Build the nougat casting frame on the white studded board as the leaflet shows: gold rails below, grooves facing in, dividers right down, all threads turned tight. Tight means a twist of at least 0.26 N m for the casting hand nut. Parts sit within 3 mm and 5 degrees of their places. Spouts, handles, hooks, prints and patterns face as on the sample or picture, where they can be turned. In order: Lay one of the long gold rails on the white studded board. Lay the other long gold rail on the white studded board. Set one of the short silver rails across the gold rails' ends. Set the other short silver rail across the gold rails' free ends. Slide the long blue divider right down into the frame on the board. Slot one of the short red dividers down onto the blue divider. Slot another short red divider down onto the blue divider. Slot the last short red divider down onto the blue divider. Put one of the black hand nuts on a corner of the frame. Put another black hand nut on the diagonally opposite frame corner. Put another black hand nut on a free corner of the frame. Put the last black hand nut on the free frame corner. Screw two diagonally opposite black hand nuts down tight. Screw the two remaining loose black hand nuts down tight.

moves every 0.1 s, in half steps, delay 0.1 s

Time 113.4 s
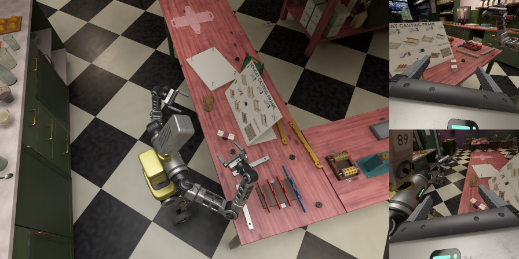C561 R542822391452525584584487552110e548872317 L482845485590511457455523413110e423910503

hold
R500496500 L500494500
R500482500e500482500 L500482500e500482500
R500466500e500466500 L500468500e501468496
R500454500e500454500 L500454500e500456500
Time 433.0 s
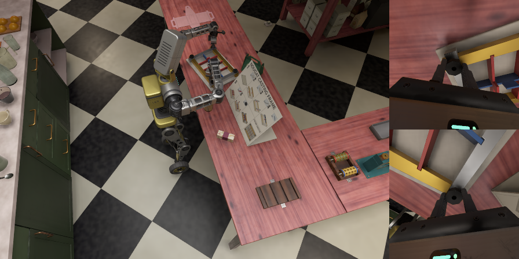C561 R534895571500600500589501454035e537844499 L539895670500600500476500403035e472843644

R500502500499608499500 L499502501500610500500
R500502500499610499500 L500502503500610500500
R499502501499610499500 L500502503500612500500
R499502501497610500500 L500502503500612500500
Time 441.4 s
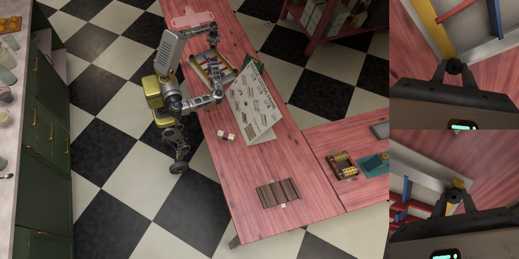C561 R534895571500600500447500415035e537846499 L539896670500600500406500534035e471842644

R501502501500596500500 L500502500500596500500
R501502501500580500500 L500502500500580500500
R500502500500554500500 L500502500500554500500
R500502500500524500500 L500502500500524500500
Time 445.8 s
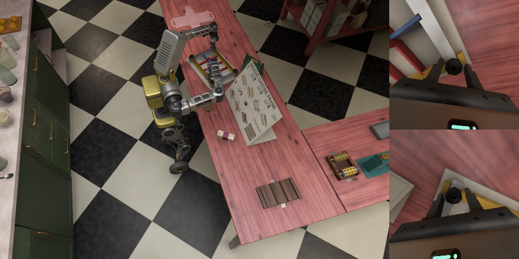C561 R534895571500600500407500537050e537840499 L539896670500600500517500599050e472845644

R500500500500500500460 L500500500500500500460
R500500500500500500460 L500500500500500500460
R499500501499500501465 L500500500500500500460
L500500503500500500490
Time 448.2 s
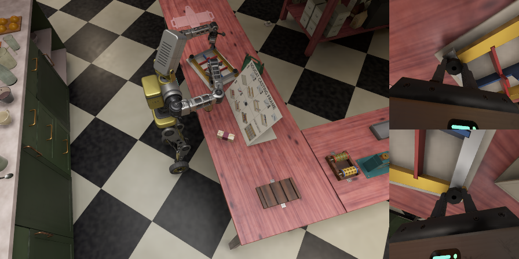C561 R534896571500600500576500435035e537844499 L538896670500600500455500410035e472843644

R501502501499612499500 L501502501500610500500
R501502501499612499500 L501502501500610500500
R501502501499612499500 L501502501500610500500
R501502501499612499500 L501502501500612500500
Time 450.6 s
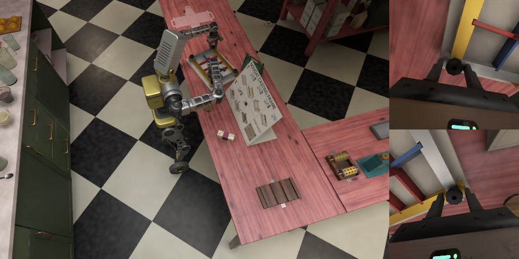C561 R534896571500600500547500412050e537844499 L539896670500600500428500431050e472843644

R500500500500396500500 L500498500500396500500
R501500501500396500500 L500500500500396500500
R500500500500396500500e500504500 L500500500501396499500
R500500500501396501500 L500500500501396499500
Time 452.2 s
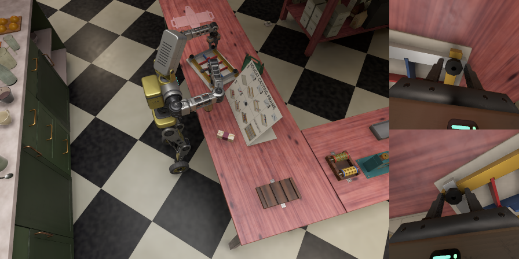C561 R534896571500600500458499591050e537841499 L539896670500600500576500565050e472844644

R500498500500420500500 L500500500499422499500
R500500500500448500500 L500500500500448500500
R500500500500476500500 L500500500500476500500
hold
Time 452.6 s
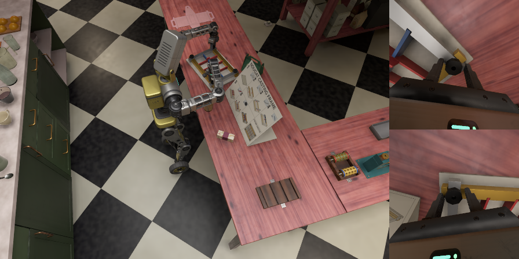C561 R534896571500600501425499566050e537840499 L539896670500600500544500590050e472844644

hold
R500500500500502500460 L500500500500500500460
R500500500500500500460 L500500500500500500460
R499500501500500500465 L500500500500500500460
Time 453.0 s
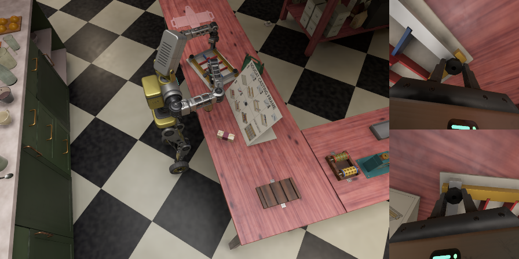C561 R534896571500600500425500566035e537840499 L539896670500600500543500590035e471844644

hold
R500500500500512500500 L501500501500510500500
R500500500500530500500 L501500501500530500500
R499502501500550500500 L501500501500552500500
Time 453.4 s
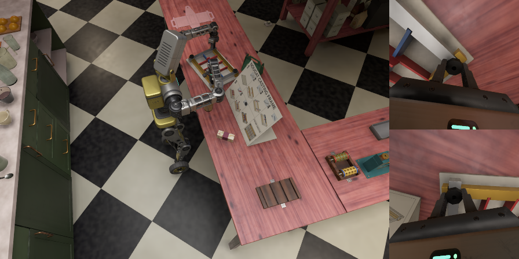C561 R534896571500600500432500573035e537840499 L539896670500600500552500586035e472844644

R499502501500568500500 L500502503500570500500
R499502501500570500500 L500502503500572500500
R499502501500562500500 L501502501500562500500
R499502501500542500500 L501502501500544500500
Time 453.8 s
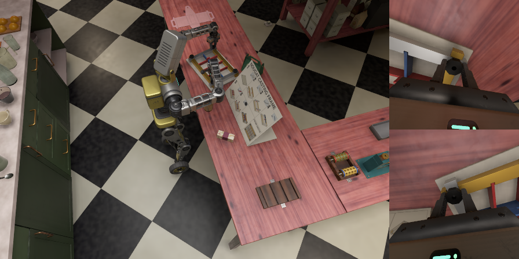C561 R534896571500600500472500596035e537840499 L539896670500600500585500553035e472844644

R499502501500522500500
L500502503500510500500
hold
hold
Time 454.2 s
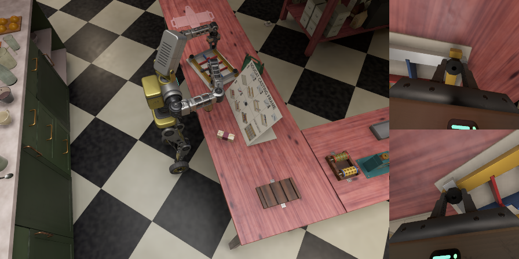C561 R534896571500600500480500598035e537840499 L539896670500600500589500546035e472844644

R499502501500514500500
R499502501500524500500
R499502501500530500500
R499502501500530500500
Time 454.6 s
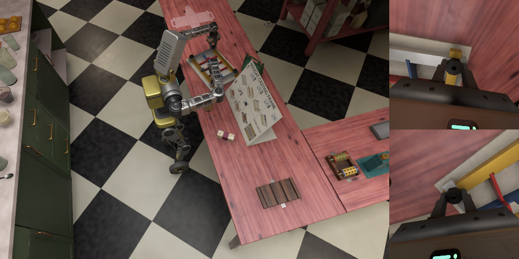C561 R534896571500600500492500600035e537841499 L539896670500600499589500545035e472844644

R499502501500522500500
hold
hold
R499502501500504500515 L501502501501500499515
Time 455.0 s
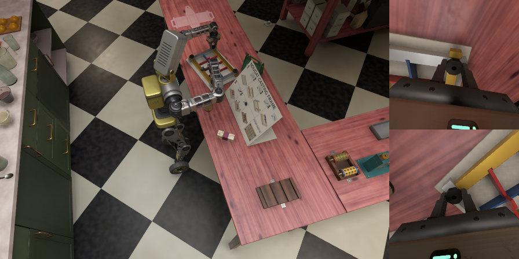C561 R534896571500600500499500600035e537841499 L539896670500600499589500545035e472844644

R499502501500500500500
hold
hold
hold
hold
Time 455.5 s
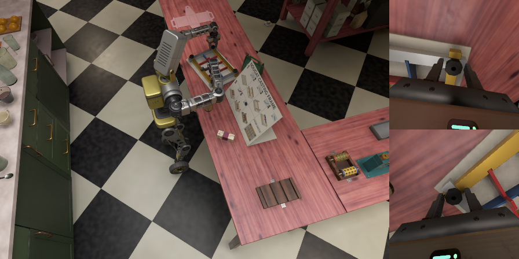C561 R534896571500600500499500600050e537841499 L539896670501600500589499545050e471844644

hold
R500484500 L500484500
R501464499 L500466500
R502438496500502500500 L500444497
R502424493500506503500 L502432490501504501500
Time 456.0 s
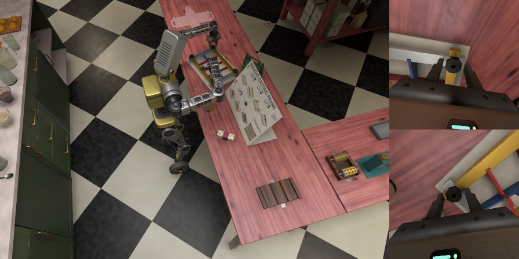C561 R534891571500600500499500600050e537837499 L539891670501600500589499545050e471841644

R504434480501518507500 L510436467501516501500
R508456466501530513500 L520452444499528501500
R512472460502534514500 L525470432499534501500
R511478461502534514500 L527480428500536500500
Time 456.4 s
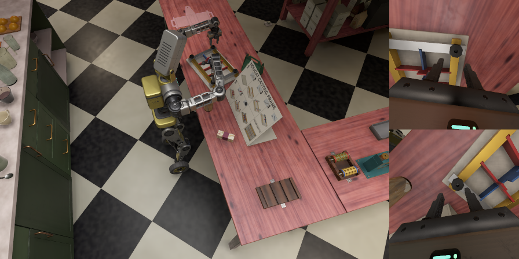C561 R535878566494600502515499599050e540833492 L542879662500600500595500532050e474838643

R509480462502536514500 L525486426500534500500
R509480462504536513500 L524486428500534500500
R509482462505536512500 L527488428500536500500
R509482462505534512500 L527490428500536500500
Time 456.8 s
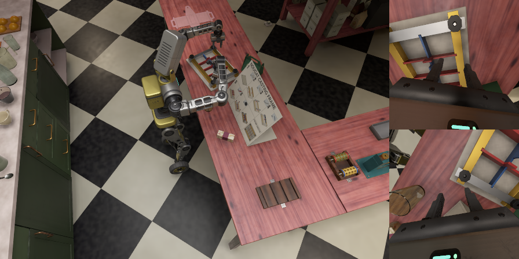C561 R537874558485599507540499591050e542833482 L547876646500600501600500506050e478837641

R511480464505534512500 L524492428499534501500
R511478464508534512500 L524492428499534501500
R511480464509536510500 L525492429500536500500
R512480465509536510500 L527494428499536499500
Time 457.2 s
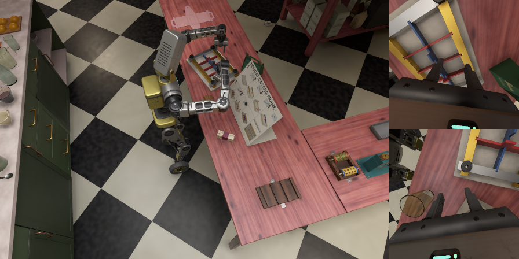C561 R539869550480597517563499578050e543834469 L552874631500600500598500480050e484837636

R512478465508534509500 L525496429499534499500
R512478465508534509500 L524498430500534500500
R513480464511534509500 L522500435500530500500
R515480465512534508500 L520500444500526500500
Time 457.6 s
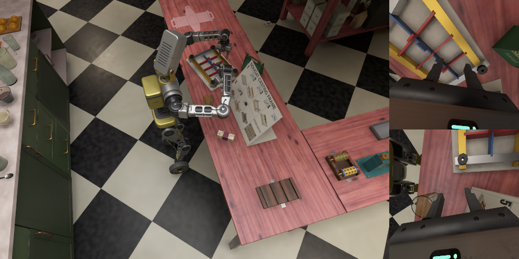C561 R542865542480594529581500559050e542835457 L558873616500600500589500455050e490836631

R513480464511534506500 L514500461500520500500
R513480464511536506500 L508500476500512500500
R515482465512536505500
R516482464512534505500
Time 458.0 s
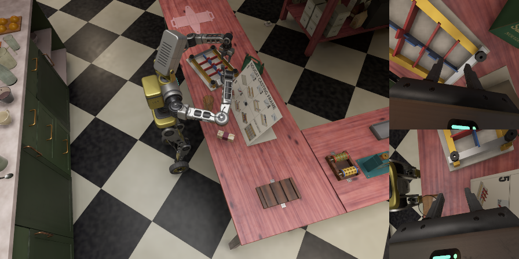C561 R545860534485589542594500535050e538836444 L560873608500600500583500444050e493836628

R516482464511534503500 L500500500
R516482464513534502500
R516482464513534502500
R518482463514534501500
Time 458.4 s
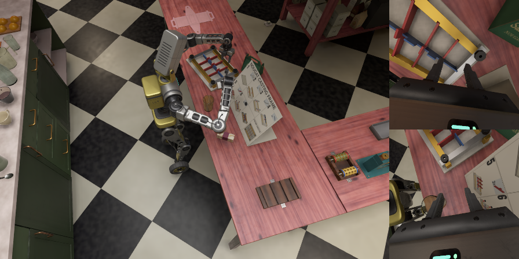C561 R548856526495585553599500510050e532837432 L560873608500600500583500444050e493836628

R519484464513536499500
R518486463513536499500
R518484463513534499500
R519484461513534496500
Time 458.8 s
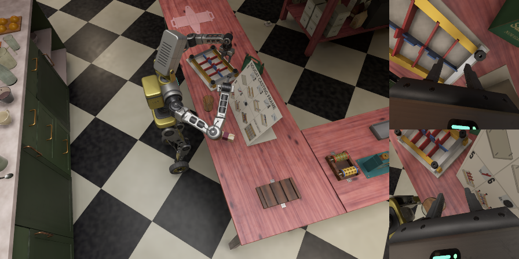C561 R552853518510579561599500483050e525837421 L560873608500600500583500445050e493836628

R519486461513536496500
R519486461513536496500
R519484461512534495500
R521484460510534493500
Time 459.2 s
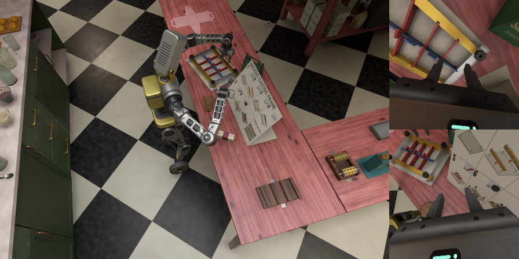C561 R556850510529572563591500458050e516837412 L560873608500600500583500445050e493836628

R519484459512534492500
R519484459512536492500
R518484457512536492500
R518484457509534492500
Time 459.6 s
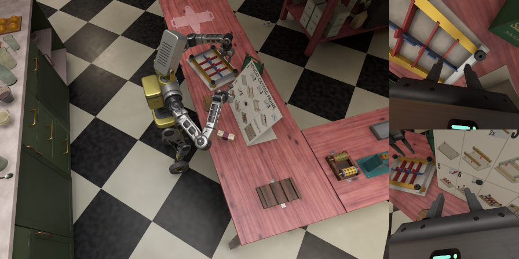C561 R561846501549565558577500436050e507836406 L560873608500600500583500445050e493836628

R519484456508534491500
R521484457509534489500
R518486460508532491500
R513488464506528492500
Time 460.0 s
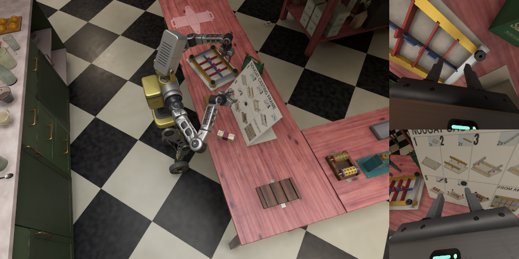C561 R565843492567557548558500419050e501836403 L560873608500600500583500445050e493836628

R511492474505520493500
R507494483502514496500
hold
R501498499
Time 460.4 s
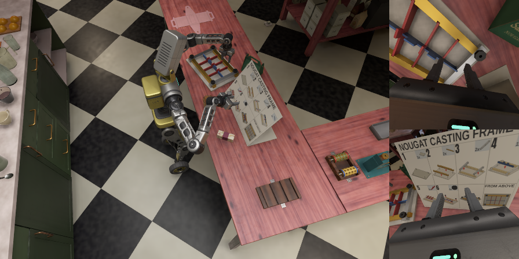C561 R566841487575553539546500411050e499835402 L560873608500600500583500445050e493836628

hold
hold
B500500501
B497500509
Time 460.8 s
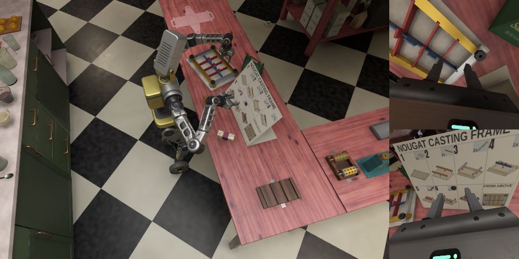C561 R567841487575553539546500411050e499835402 L560873608500600500583500445050e493836628

B491500524
R498500501 L497498503 B484499541
B479499554
R497500502 B476499564
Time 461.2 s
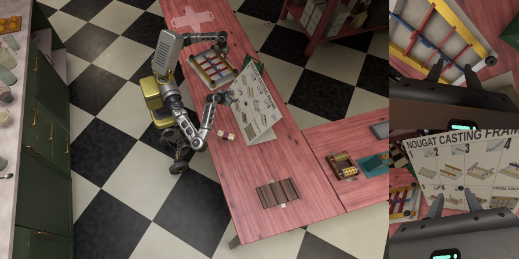C561 R564841499570553547556500417050e506835407 L544873619500600500589500454050e476836631

B475499568
L498500501 B475498567
B478498561
B481499551
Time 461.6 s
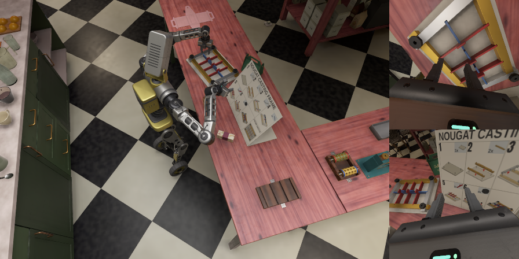C561 R556841520560553560571500430050e518835419 L513873633500600500596500472050e443836632

B487500537
R502500499 L504502498 B493500520
B499500510
L506502498 B502500515
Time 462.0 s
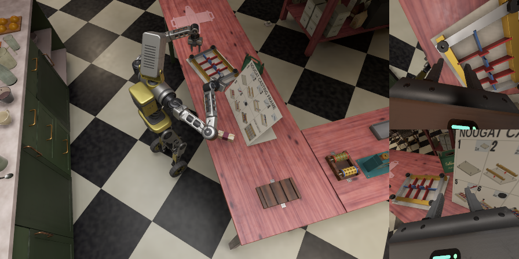C561 R552841527555553564576500435050e522835424 L500873637500600500598500480050e431836630

L501500502 B504500531
B506500548
L497500503 B507500560
B508500567
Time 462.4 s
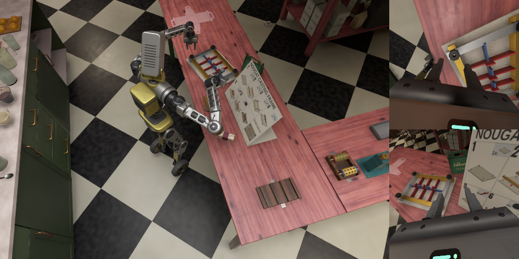C561 R551841545546553571584500446050e534835438 L486873648500600500600500493050e418836632

R500500502 B508501569
L498500500 B508501566
B507501558
R500500498 B506500547
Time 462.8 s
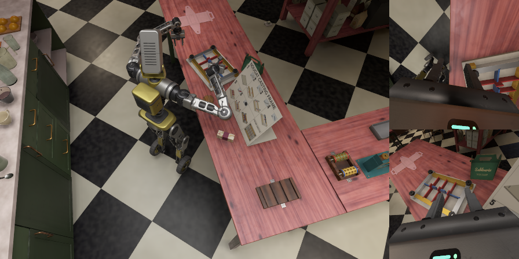C561 R544841572531553579593500463050e549835464 L460873660500600500599500512050e396836631

L502498498 B504500532
L504500498 B502500515
R502500496 L504500498
hold
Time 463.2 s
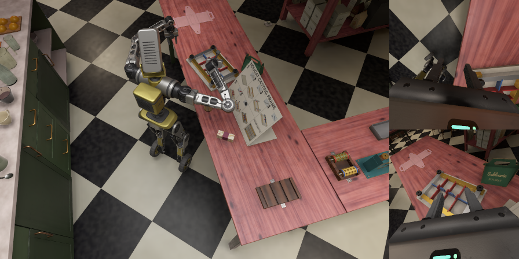C561 R541841580527553580595500469050e552835472 L452873662500600500598500518050e390836630

R500500498
hold
hold
hold
R504500502496496502500 L514500493500496500500
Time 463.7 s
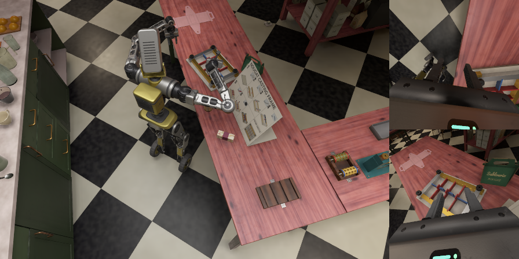C561 R541841579527553580595500468050e552835472 L452873662500600500598500518050e391836630

R508498506494490502500 L529502485500492500503
R514498511490482502500 L549506476500486500500
R516498513484474503503 L565508469500480500500
R520496513482470503500 L578512461500476500500
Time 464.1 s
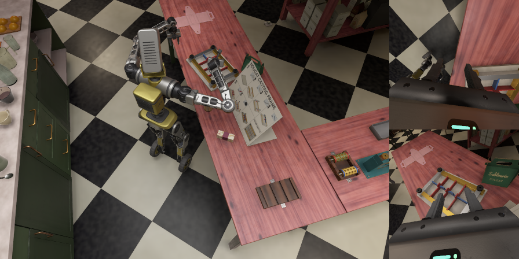C561 R543841581518558579598500478050e552835474 L460874658500600500597500526053e398836629

R522494513482468503500 L584516457500474500500
R522494513480468501500 L588522455500472500500
R521496515480468499500 L586524457500474500503
R523496515480468497500 L576526461500476500500
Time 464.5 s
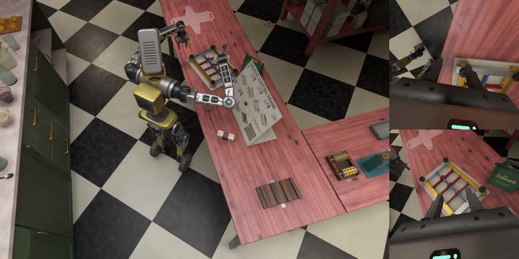C561 R548839584499570572600500501053e555836483 L478878649500600500590500544053e414837625

R524498513480468497500 L563522466500480500500
R524502513480468495500 L543516478500486498500
R524506513480470495503 L525510487500492498500
R524512513480470493500 L512506494
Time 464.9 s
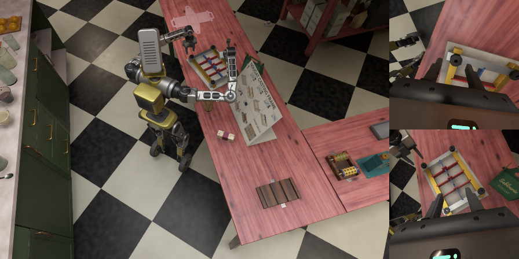C561 R553840586485580559597500525054e557835496 L490882643500600500583500556056e423838620

R526516511480468491500 L506502498
R528524511480468491500 L502500500500500500500
R528528511482470491500
R528534511482470489500 L500500500
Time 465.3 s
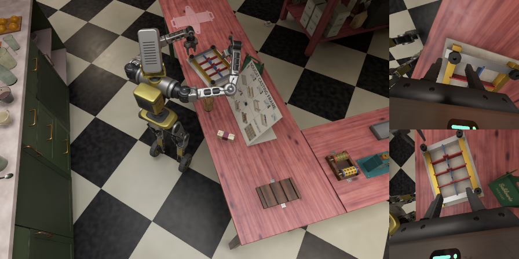C561 R559844589477588542588501547056e556833508 L491882642500600500583500556056e424838620

R530540511484468487500
R530546513485468485500
R530550513485468485500
R530556511485468485500
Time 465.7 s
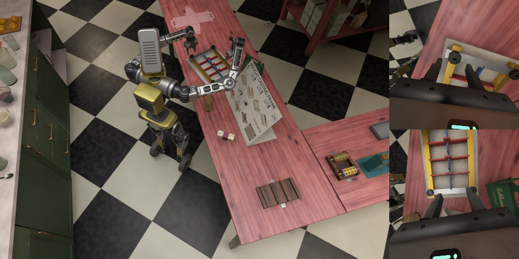C561 R565853591478594525575500567056e554832518 L491882642500600500583500556056e424838620

R530560511487468485500
R532562513489470484500
R534562513489470482500
R534562513489468482500
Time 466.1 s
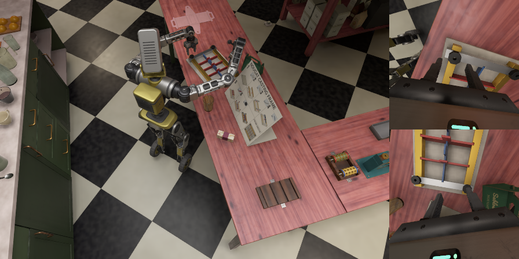C561 R572866594484598511557500582056e552834526 L491882642500600500583500556056e424838620

R531560515491468482500
R530554513493470484500
R526548511495474486500
R518534509496482488500
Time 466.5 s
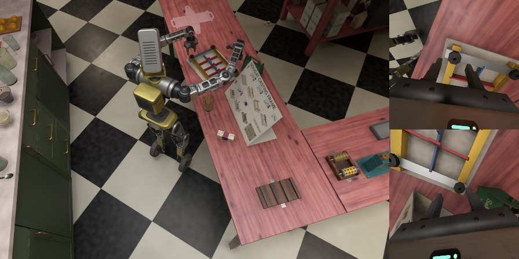C561 R578878597495600501537500593056e549836533 L491882642500600500583500556056e424838620

R512520506498490492500
R506510504
R502504500500498498500
hold
